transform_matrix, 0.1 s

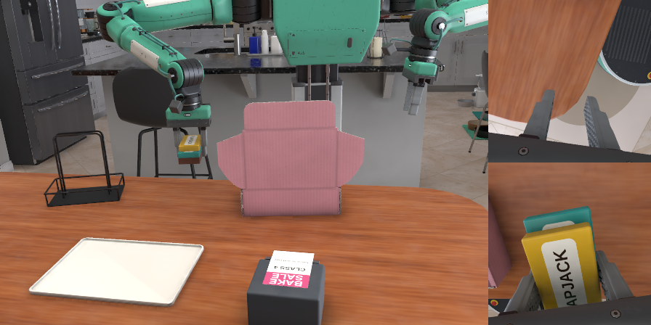R 453 -391 146, 1 -1 -100, 0 -100 1, 55. L 449 179 242, 0 -14 -99, -100 1 0, 34. Base. Camera 1668 -193 542, -94 -5 -33, -3 100 -5
right matrix: 1.000 0.003 0.008 0.453 0.003 -1.000 -0.005 -0.391 0.008 0.005 -1.000 0.146; gripper: 0.055
left matrix: -0.010 -1.000 -0.004 0.449 -0.990 0.010 -0.142 0.179 0.142 0.002 -0.990 0.242; gripper: 0.034
base: 0.000 0.000 0.000

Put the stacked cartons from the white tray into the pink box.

right matrix: 1.000 0.003 0.005 0.456 0.003 -1.000 -0.003 -0.392 0.005 0.003 -1.000 0.145; gripper: 0.053
left matrix: -0.009 -1.000 -0.006 0.452 -0.990 0.010 -0.140 0.178 0.140 0.005 -0.990 0.241
base: -0.013 0.019 -0.021
